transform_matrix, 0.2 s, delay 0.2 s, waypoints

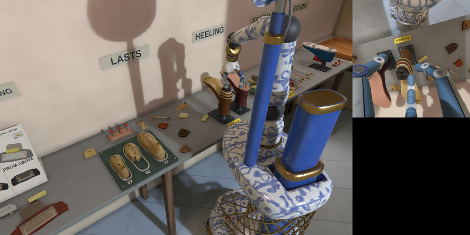R 373 45 278, 6 0 -100, 43 90 3, 50, tips 0 -64 147, 15 9 146, -15 9 147. Base. Camera -657 620 922, 78 -20 -59, -29 -96 -5
matrix: -0.900 0.432 0.056 0.373 0.432 0.902 0.004 0.045 -0.049 0.028 -0.998 0.278; gripper: 0.050; thumb: 0.000 -0.064 0.147; index: 0.015 0.009 0.146; middle: -0.015 0.009 0.147
base: 0.000 0.000 0.000

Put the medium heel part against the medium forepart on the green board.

matrix: -0.641 0.765 0.066 0.414 0.766 0.643 -0.019 -0.064 -0.057 0.039 -0.998 0.277; gripper: 0.051; thumb: 0.000 -0.063 0.146; index: 0.015 0.008 0.146
